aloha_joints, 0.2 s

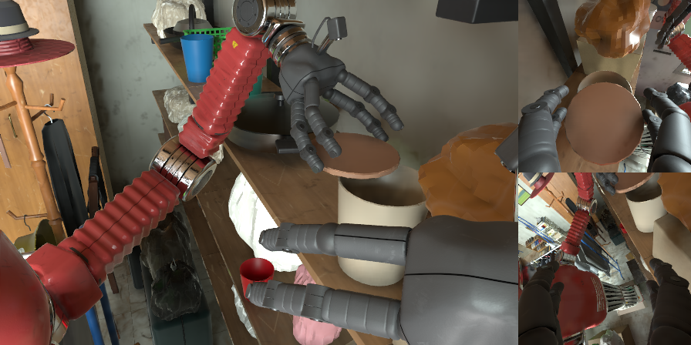R joints 107 32 -41 91 -49 97 -66, 340 -71 1744, -10 75 -65, 87 -25 -42, 126, tips 18 -74 147, 18 74 147, -18 74 147, -18 -74 147. L joints 102 39 -37 81 -70 99 -101, 490 175 1736, 28 -76 -59, -94 -34 0, 110, tips 18 65 148, 18 -61 149, -18 -67 147, -18 68 147. Torso joints 740. Camera 199 -243 1961, 30 82 -49, 94 -34 0
[1.772, 0.679, -0.639, 1.415, -1.223, 1.726, -1.758, 0.87, 0.018, 0.065, 0.148, 0.018, -0.061, 0.149, -0.018, -0.067, 0.147, -0.018, 0.068, 0.147, 1.873, 0.567, -0.713, 1.593, -0.853, 1.694, -1.148, 1.00, 0.018, -0.074, 0.147, 0.018, 0.074, 0.147, -0.018, 0.074, 0.147, -0.018, -0.074, 0.147, 0.740]

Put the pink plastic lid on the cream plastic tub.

[1.770, 0.646, -0.656, 1.414, -1.245, 1.700, -1.748, 0.88, 0.018, 0.065, 0.148, 0.018, -0.062, 0.149, -0.018, -0.062, 0.149, -0.018, 0.062, 0.149, 1.872, 0.568, -0.713, 1.593, -0.853, 1.695, -1.148, 1.00, 0.018, -0.074, 0.147, 0.018, 0.074, 0.147, -0.018, 0.074, 0.147, -0.018, -0.074, 0.147, 0.740]
